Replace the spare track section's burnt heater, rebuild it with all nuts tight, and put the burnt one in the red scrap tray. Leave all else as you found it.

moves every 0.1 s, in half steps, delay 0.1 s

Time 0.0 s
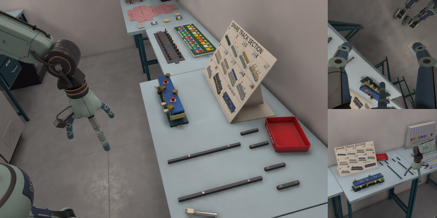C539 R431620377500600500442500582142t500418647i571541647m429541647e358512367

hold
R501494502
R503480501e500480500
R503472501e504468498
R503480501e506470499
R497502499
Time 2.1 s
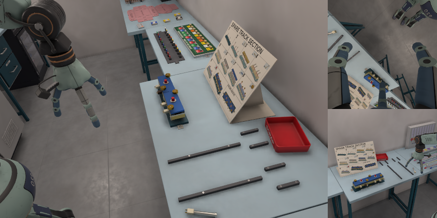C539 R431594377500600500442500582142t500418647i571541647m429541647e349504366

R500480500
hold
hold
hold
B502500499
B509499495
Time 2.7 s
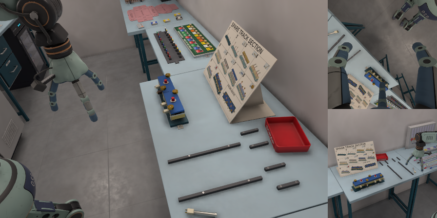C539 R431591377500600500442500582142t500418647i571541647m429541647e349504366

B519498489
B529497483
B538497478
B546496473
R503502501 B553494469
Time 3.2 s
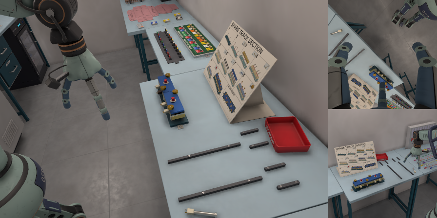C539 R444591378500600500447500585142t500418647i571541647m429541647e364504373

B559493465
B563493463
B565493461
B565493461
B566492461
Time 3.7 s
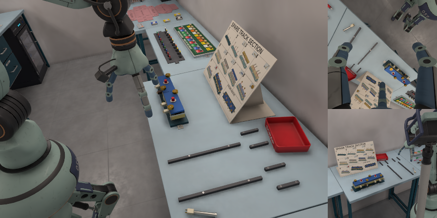C539 R476591378500600500460500592142t500418647i571541647m429541647e397504384

B564492462
B561493464
B556494467
B551495470
B543496475
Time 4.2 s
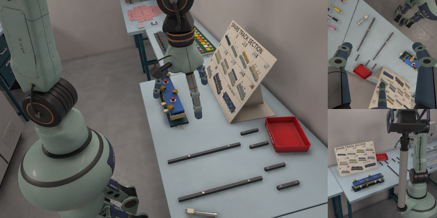C539 R508592373500600500473500596142t500418647i571541647m429541647e429504390

B535497480
B526497485
B516498490
B507499495
hold
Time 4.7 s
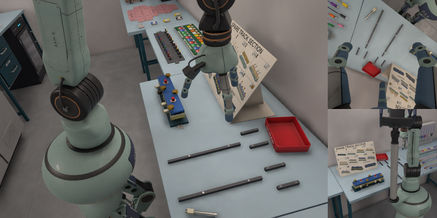C539 R522592369500600500479500598142t500418647i571541647m429541647e442504391

hold
hold
hold
hold
hold
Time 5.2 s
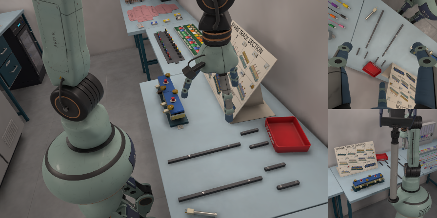C539 R521591369500600500479500598142t500418647i571541647m429541647e442504391

hold
R494508522500510500500t500511500i491495500m509495500
R487518547500522500500t500512500i490494500m510494500
R480524570500534500500t500511500i491495500m509495500
R476530586500548500500t500507499i491495499m509495499
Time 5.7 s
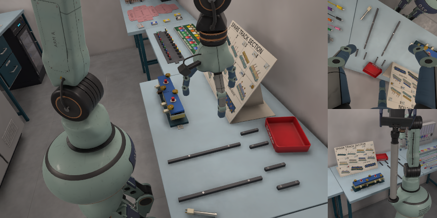C539 R519595378500600499495501600124t500430647i561535647m439535647e439504392

R473534594500560500500t500506500i491495500m509495500
R471538599502570499500t500505500i491495500m509495500
R471538601502578499500t500506500i490494500m510494500
R471538601503582501500t500507500i490494500m510494500
R471538601503588501500t500508500i490494500m510494500
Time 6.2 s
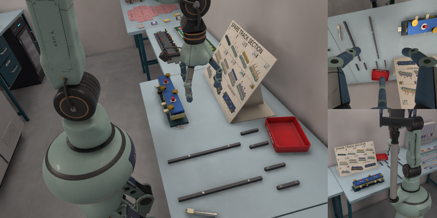C539 R511605404500600499558501582096t500440647i547527647m453527647e435503394

R471538601502594499500t500508500i490494500m510494500
R471538601502596499500t500508500i490494500m510494500
R471538601503598501500t500508500i490494500m511494500
R471538599503598501500t500508500i489494500m511494500
R471538601502600499500t500511500i489494500m511494500
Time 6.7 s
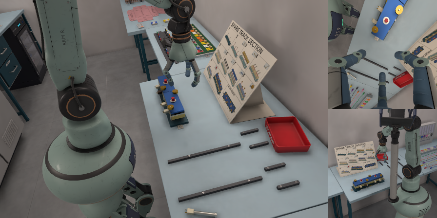C539 R502616432500600499600500504065t500452647i532518647m468518647e440504399

R473538601502598499500t500512500i489494500m511494500
R473538601502598499500t500512500i495497500m505497500
R471538601503598501500t500513500i495497500m505497500
R471538601503592501500t500513500
R473538599502588499500t500503499i493496498m507496498
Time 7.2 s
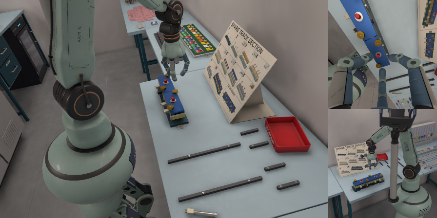C539 R494626459500600499564499423036t500472647i522513647m478512647e449508412

R471538601502586499500t500504500i499499500m501500500
R472540603502580499500
R471540601502572499500
R474538596502562499500i501501500
R476534586502552499500m499500500
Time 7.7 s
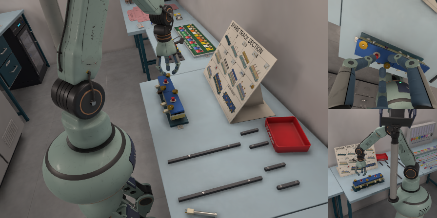C539 R486636486500600499499499400032t500476647i520512647m480512647e454517431

R481526567503536501500
R487518547503524501500
R495510524
R499502507
hold
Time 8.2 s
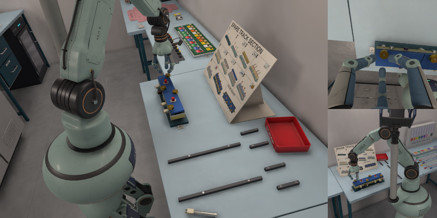C539 R483640497500600500479500402032t500476647i521512647m479512647e454522439

hold
hold
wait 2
R508516499499504498500
R516532496
R512534497
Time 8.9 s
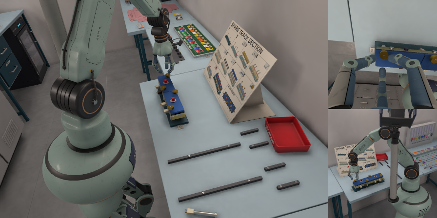C539 R484643497500600500477500403032t500476647i521512647m479512647e456523440

R504526498
R502516499
hold
R500500500500502500500
hold
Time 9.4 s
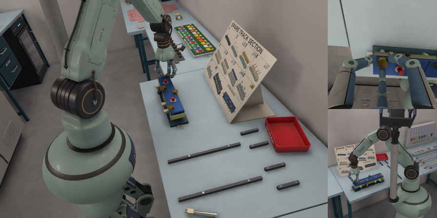C539 R485648497500600500477500403032t500476647i521512647m479512647e457525442

hold
R500500500500498500500t500506500i496497500m505497500
hold
R500500500500496500500t500506500i496497500m505497500
R500500500500494500500t500506500i495497500
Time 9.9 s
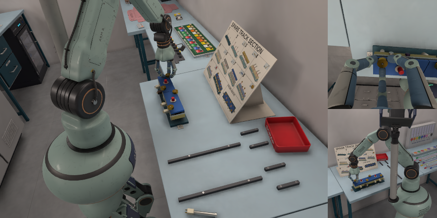C539 R485647497500600500478500403024t500481647i518510647m482510647e457525442

R500500500500486500500t500501499i499500499m502499499
R500500500500474500500t500507496i492495495m510495495
R500500500500458500500t500511494i486491492m516491491
R500500500500440500500t500512494i486491492m516491491
R500500500500418500500m515492492
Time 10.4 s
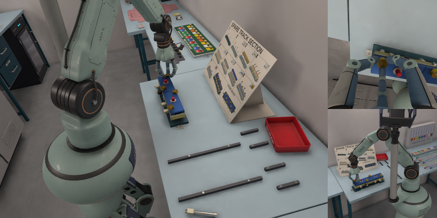C539 R485648497500600500505500400020t500483646i515510646m484509646e457525442

R500498500500400500500
R500498500500390500500t500512495i487490493m516491492
R500498500501390502500t500514494i485489491m518490490
R500498500501390502500t500515493i483487490m519489489
R500498500502388499500t500516492i482487489m520488488
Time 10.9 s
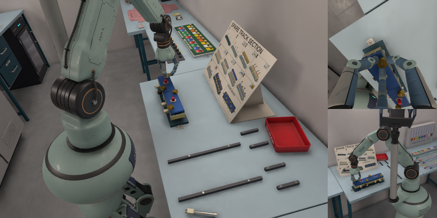C539 R485648497500600500585500447019t500483646i515510646m485509646e457525442

R500498500502390499500
R500498500500390500500
R500498500500388500500
R500498500500388500500
R500498500500388500500
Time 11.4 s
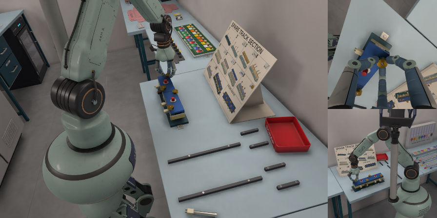C539 R485648497500600501588500547019t500483646i515509646m485509646e457525441

R500498500500388500500
R500498500500390500500
R500498500500388500500i483486489
R500498500500388500500
R500498500500390500500
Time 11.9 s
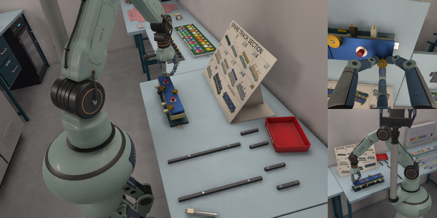C539 R485647497499600500501500600019t500483646i515509646m485509646e457525442

R500498500500390500500
R500498500500390500500
R500498500500390500500
R500498500500390500500
R500498500500388500500
